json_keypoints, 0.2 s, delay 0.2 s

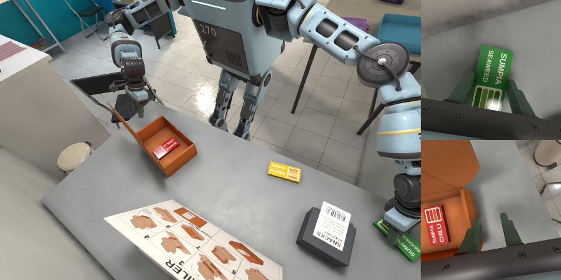R 530 -119 120, 34 -3 -94, -4 -100 1, 34. L 282 869 23, 13 37 -92, 94 -34 -1, 57. Base. Camera 699 587 700, -37 -47 -80, -69 72 -11
{"right": {"points": [489.1, -115.5, 232.6, 531.5, -91.5, 119.7, 529.1, -145.5, 120.3]}, "left": {"points": [266.6, 823.8, 133.5, 318.0, 855.7, 22.9, 245.3, 881.6, 23.6]}, "base": [0.0, 0.0, 0.000]}

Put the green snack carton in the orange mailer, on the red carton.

{"right": {"points": [489.0, -115.6, 232.8, 531.4, -91.6, 119.8, 529.0, -145.6, 120.4]}, "left": {"points": [268.2, 807.7, 195.8, 320.0, 837.7, 85.2, 250.3, 866.1, 85.8]}, "base": [0.0, 0.1, 0.000]}
